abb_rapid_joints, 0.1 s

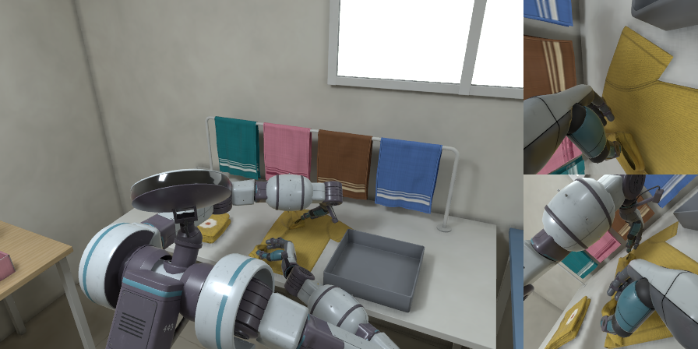R joints 63 57 -53 136 1 -28 138, 600 -8 867, 16 97 -21, 99 -16 1, 45, tips 21 25 153, 30 91 155, 6 91 155. L joints 123 0 -93 63 44 -97 23, 901 -75 856, 1 78 -63, -91 26 31, 45, tips 21 -25 153, 30 -91 155, 6 -91 154. Torso joints 292. Base. Camera -527 -597 1816, 79 42 -44, 44 -90 -4
T_ROB_R: MoveAbsJ [62.6,57.3,-53.0,136.4,0.5,-28.1,137.5], vmax, fine, tool0;
T_ROB_R: g_MoveTo 45.0;
T_ROB_R: Set_thumb [21.1,25.4,153.1];
T_ROB_R: Set_index [29.8,90.8,154.9];
T_ROB_R: Set_middle [6.1,90.8,154.8];
T_ROB_L: MoveAbsJ [123.3,-0.2,-93.3,63.4,44.3,-96.9,22.8], vmax, fine, tool0;
T_ROB_L: g_MoveTo 45.2;
T_ROB_L: Set_thumb [21.4,-25.3,153.0];
T_ROB_L: Set_index [30.1,-91.1,154.7];
T_ROB_L: Set_middle [5.6,-90.8,154.4];
Set_torso [292.4];
Set_base [0.0,0.0,0.0];

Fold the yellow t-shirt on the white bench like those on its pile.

T_ROB_R: MoveAbsJ [66.0,61.4,-54.4,137.7,4.9,-28.6,135.4], vmax, fine, tool0;
T_ROB_R: g_MoveTo 45.1;
T_ROB_R: Set_thumb [21.0,25.6,153.1];
T_ROB_R: Set_index [29.9,91.0,155.0];
T_ROB_R: Set_middle [6.1,91.5,154.4];
T_ROB_L: MoveAbsJ [123.5,-1.0,-92.3,62.6,44.1,-97.0,24.3], vmax, fine, tool0;
T_ROB_L: g_MoveTo 45.4;
T_ROB_L: Set_thumb [21.3,-25.5,153.0];
T_ROB_L: Set_index [29.9,-91.5,154.1];
T_ROB_L: Set_middle [5.7,-91.6,154.4];
Set_base [0.0,0.1,0.0];
